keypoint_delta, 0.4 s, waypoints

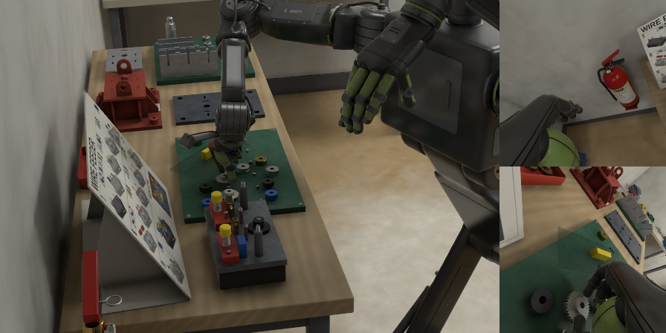R -88 884 1595, 13 99 5, -36 0 93, 16, tips 17 25 107, 17 68 108, 6 44 74, -10 41 66, -21 39 59. L 168 487 1067, 0 100 0, 85 0 53, 96, tips 15 12 123, 21 -106 124, 4 -106 125, -13 -107 122, -28 -104 102. Base. Camera 1766, -2 47 88, 100 4 0

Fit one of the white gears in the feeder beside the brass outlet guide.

R500504500499500505502500496t500503500i501497500m500500500r500500500l500500500 L500500500501500500501500500 B500500500
